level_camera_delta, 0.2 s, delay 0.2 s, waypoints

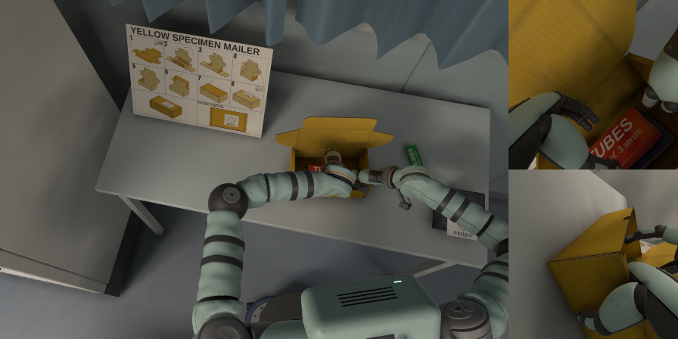R 332 1248 450, 2 88 47, -100 -2 8, 6, tips 13 30 104, 18 48 105, 4 48 104. L 226 1201 449, 0 100 1, -3 1 -100, 50, tips 13 -8 104, 18 -70 105, 3 -70 105. Base. Camera 2070, 0 94 35, 100 0 0

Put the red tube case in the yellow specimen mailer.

R500500500500499500499t499499500i499500500m500500500 L490464500501509502495t500496500i499503500m500501500 B500500500
